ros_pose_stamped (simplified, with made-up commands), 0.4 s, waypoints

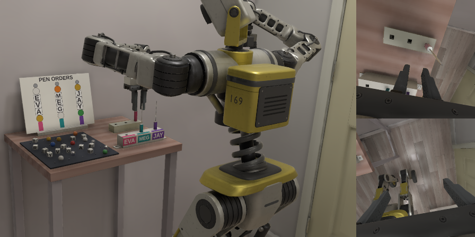R 278 -275 271, 0 0 -100, 0 -100 0, 110. L 484 36 94, 0 0 -100, 4 -100 0, 25. Base. Camera -796 860 501, 75 -60 -28, -61 -79 6
right_pose: {position: {x: 0.2777, y: -0.2755, z: 0.2711}, orientation: {x: -1.000, y: 0.000, z: 0.000, w: 0.000}}
right_gripper: {position: 0.1100}
left_pose: {position: {x: 0.4843, y: 0.0364, z: 0.0936}, orientation: {x: -1.000, y: -0.018, z: 0.001, w: 0.002}}
left_gripper: {position: 0.0255}
base: {forward: 0.0000, left: 0.0000, turn_left: 0.000}

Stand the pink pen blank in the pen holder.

right_pose: {position: {x: 0.2777, y: -0.2747, z: 0.2714}, orientation: {x: -1.000, y: 0.000, z: 0.000, w: 0.000}}
left_pose: {position: {x: 0.5055, y: 0.0212, z: 0.0967}, orientation: {x: -1.000, y: -0.018, z: 0.000, w: -0.002}}
